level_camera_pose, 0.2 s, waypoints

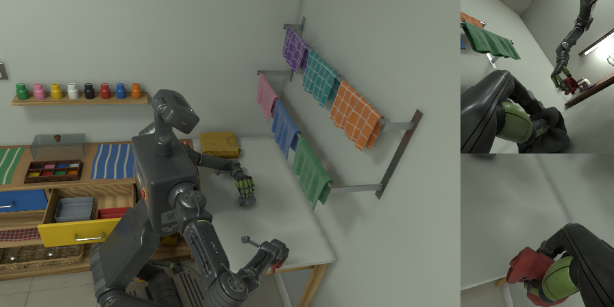R 275 1138 822, 5 100 7, 51 -9 85, 14, tips 14 26 125, 22 54 126, 4 56 126, -13 49 122, -28 50 109. L 180 1157 1188, 25 47 -84, -15 88 45, 4, tips 16 -32 125, 20 -51 126, 5 -51 128, -13 -48 122, -28 -49 109. Base. Camera 1383, 6 60 79, 100 -10 0
R569784455505600507551491585014t500500500i500500500m500500500r500500500l500500500 L545789547525547416485588545004t500500500i500500500m500500500r500500500l500500500 B500500500

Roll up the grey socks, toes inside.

R569784455505600507551491585000t501504499i500498499m500499499r500500499l500501500 L545790547525547416485588545000t501475491i499514494m500511494r500500499
